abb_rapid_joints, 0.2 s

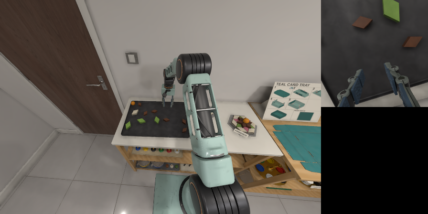R joints -11 52 1 75 -2 52 16, 624 120 80, 1 -1 -100, 6 100 -1, 47. Torso joints 438. Base. Camera -1 140 714, 68 4 -73, 6 -100 0
MoveAbsJ [-10.9,52.4,1.4,75.0,-2.4,52.4,16.5], vmax, fine, tool0;
g_MoveTo 47.4;
Set_torso [437.8];
Set_base [0.0,0.0,0.0];

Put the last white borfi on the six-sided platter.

MoveAbsJ [-16.0,52.9,1.2,73.9,-1.9,53.0,22.1], vmax, fine, tool0;
Set_base [0.0,0.1,0.0];
